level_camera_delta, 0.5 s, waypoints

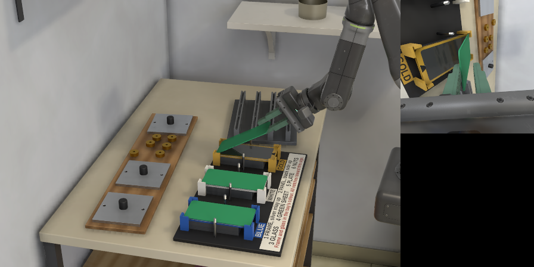R 157 820 1593, -78 59 22, -56 -81 16, 20. Base. Camera 948, -1 47 88, 100 2 0

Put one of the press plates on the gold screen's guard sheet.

R534565490500500500500
